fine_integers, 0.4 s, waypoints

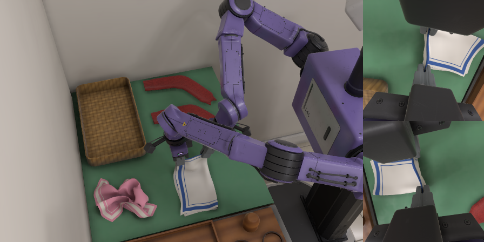R 461 -47 861, 36 6 -93, 6 -100 -4, 4. L 550 -35 860, -10 2 -99, -6 100 3, 3. Base. Camera 688 678 1976, -12 -61 -78, -98 19 1
46087,-4709,86090,-30387,-820,-5693,423,55013,-3476,86003,995,-30432,-410,345,0,0,0

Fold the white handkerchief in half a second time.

45510,2156,85655,-33059,-1701,-5910,587,54635,3462,85760,695,-29735,3436,0,-10,1,-5
